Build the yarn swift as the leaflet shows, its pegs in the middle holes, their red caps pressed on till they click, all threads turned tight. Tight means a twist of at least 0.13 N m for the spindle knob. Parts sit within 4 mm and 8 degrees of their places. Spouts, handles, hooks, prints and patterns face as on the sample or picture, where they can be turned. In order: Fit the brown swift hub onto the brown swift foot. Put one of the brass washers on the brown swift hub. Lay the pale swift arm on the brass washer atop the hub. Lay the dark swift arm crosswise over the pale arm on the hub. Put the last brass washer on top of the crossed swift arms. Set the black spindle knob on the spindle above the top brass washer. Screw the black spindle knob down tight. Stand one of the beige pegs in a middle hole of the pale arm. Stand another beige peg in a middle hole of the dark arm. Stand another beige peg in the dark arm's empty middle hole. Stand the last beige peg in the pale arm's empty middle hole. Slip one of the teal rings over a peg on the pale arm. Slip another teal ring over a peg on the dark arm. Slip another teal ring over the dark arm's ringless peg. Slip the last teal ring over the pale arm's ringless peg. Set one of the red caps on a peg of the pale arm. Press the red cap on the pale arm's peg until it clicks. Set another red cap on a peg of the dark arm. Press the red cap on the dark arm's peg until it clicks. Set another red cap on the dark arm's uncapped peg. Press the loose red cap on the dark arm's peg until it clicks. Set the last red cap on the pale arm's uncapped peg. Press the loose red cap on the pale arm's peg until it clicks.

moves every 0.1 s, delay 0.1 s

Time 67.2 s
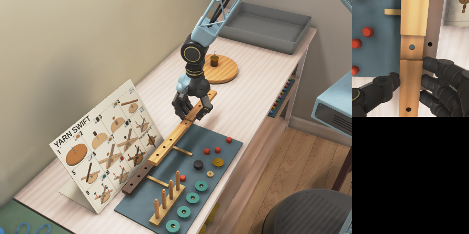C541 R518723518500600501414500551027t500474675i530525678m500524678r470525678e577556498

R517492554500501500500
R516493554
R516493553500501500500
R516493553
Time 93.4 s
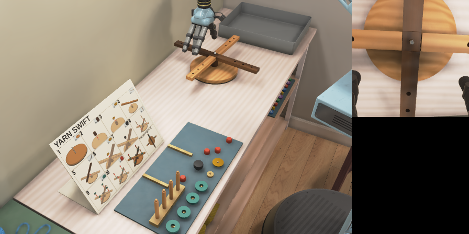C541 R535718638505600494444498417152t500408676i530624658m500590679r470624658e607586581

R500482494t500509500m500491500
R500475485t500510500m500490500
R500478471500501501500t500510499m500490499
R501490457500503500500t500508499m500490499
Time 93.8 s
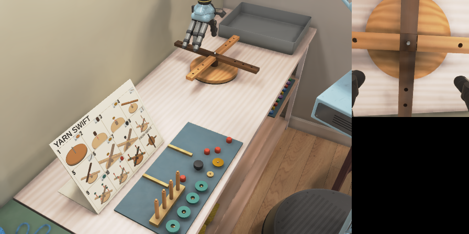C541 R535712635505600495444498417140t500417676i530625657m500580679r470625657e608580578

R502501449500507500500t500507499m500490499
R501505447500510500500t500506500m500490500
R501506446500513500500t500507500m500489500
R502506446500514500500t500508500m500489500
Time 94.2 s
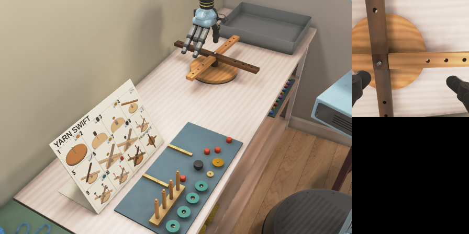C541 R535710614504600495436499423118t500426676i530625657m500567678r470625657e608568569

R501506446500515500500t500508500m500489500
R501506446500515501500t500508500m500489500
R502507446500515500500t500509500m500488499
R502507447500515500500t500509500m500488494
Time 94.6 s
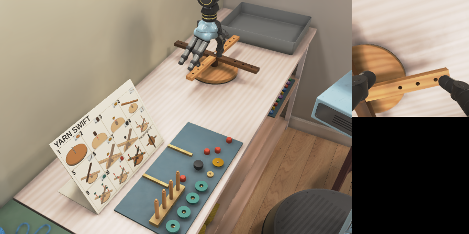C541 R536713591502600495421499439097t500434676i530625657m500554678r470625657e605559557

R501506447500515500500t500509500m500488489
R501507446500515500500t500509500m500489485
R501506446500515500500t500509500m500496493
R501507446500515500500t500509498m500497493
